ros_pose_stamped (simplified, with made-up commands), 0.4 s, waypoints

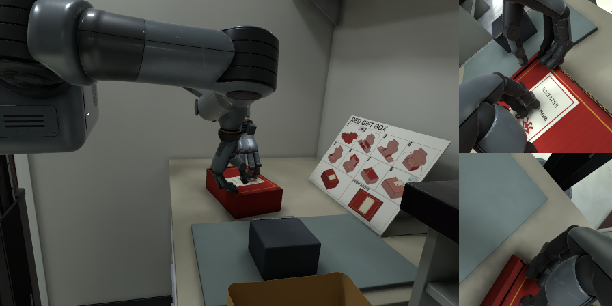R 489 46 956, 59 7 -80, -80 -1 -60, 20, tips 17 28 124, 25 65 125, 6 64 124, -14 66 121. L 537 167 955, 1 12 -99, -4 99 12, 79, tips 17 1 124, 28 -95 125, 6 -94 124, -17 -95 121. Base. Camera 209 -699 1275, 30 91 -27, 95 -30 5
right_pose: {position: {x: 0.4892, y: 0.0456, z: 0.9565}, orientation: {x: -0.682, y: 0.660, z: -0.199, w: 0.245}}
right_gripper: {position: 0.0198}
right_thumb: {thumb_x: 0.0169, thumb_y: 0.0282, thumb_z: 0.1239}
right_index: {index_x: 0.0252, index_y: 0.0651, index_z: 0.1246}
right_middle: {middle_x: 0.0056, middle_y: 0.0637, middle_z: 0.1243}
right_ring: {ring_x: -0.0142, ring_y: 0.0656, ring_z: 0.1215}
left_pose: {position: {x: 0.5369, y: 0.1670, z: 0.9551}, orientation: {x: -0.018, y: 0.998, z: 0.060, w: 0.005}}
left_gripper: {position: 0.0790}
left_thumb: {thumb_x: 0.0166, thumb_y: 0.0013, thumb_z: 0.1239}
left_index: {index_x: 0.0280, index_y: -0.0948, index_z: 0.1251}
left_middle: {middle_x: 0.0056, middle_y: -0.0937, middle_z: 0.1238}
left_ring: {ring_x: -0.0169, ring_y: -0.0950, ring_z: 0.1212}
base: {forward: 0.0000, left: 0.0000, turn_left: 0.000}

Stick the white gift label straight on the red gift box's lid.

right_pose: {position: {x: 0.4959, y: 0.0446, z: 0.9387}, orientation: {x: -0.678, y: 0.663, z: -0.207, w: 0.243}}
right_gripper: {position: 0.0336}
right_thumb: {thumb_x: 0.0168, thumb_y: 0.0283, thumb_z: 0.1239}
right_index: {index_x: 0.0263, index_y: 0.0751, index_z: 0.1261}
right_middle: {middle_x: 0.0056, middle_y: 0.0826, middle_z: 0.1281}
right_ring: {ring_x: -0.0145, ring_y: 0.0655, ring_z: 0.1215}
left_pose: {position: {x: 0.5021, y: 0.1586, z: 0.9454}, orientation: {x: -0.012, y: 0.998, z: 0.068, w: -0.006}}
left_gripper: {position: 0.0809}
left_thumb: {thumb_x: 0.0167, thumb_y: 0.0013, thumb_z: 0.1242}
left_index: {index_x: 0.0282, index_y: -0.0961, index_z: 0.1242}
left_middle: {middle_x: 0.0056, middle_y: -0.0987, middle_z: 0.1248}
left_ring: {ring_x: -0.0171, ring_y: -0.0948, ring_z: 0.1212}
base: {forward: 0.0002, left: 0.0000, turn_left: -0.001}
